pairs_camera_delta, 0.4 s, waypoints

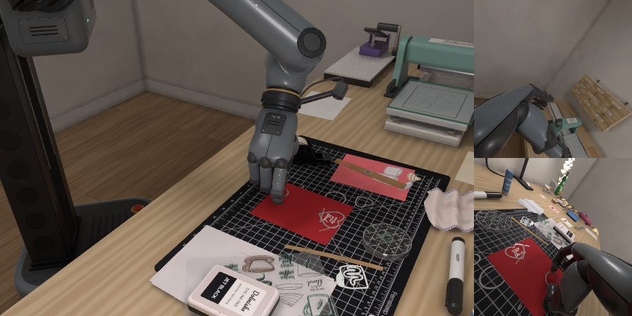R 68 58 710, 2 86 51, -37 48 -80, 13, tips 18 26 108, 26 65 109, 6 45 65, -13 42 58. L 52 -572 1014, 67 63 -40, -69 31 -66, 96, tips 17 13 122, 29 -106 124, 6 -107 125, -18 -107 121. Camera 445, -2 -85 -52

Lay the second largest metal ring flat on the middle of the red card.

R: position x=+3 y=+2 z=-1 rotation rx=-0.2 ry=-6.6 rz=-4.0 grip=-4 thumb thumb_x=+0 thumb_y=+1 thumb_z=-2 index index_x=+0 index_y=-3 index_z=-2 middle middle_x=+0 middle_y=+0 middle_z=+0 ring ring_x=+0 ring_y=-1 ring_z=+0 | L: position x=+1 y=+0 z=+0
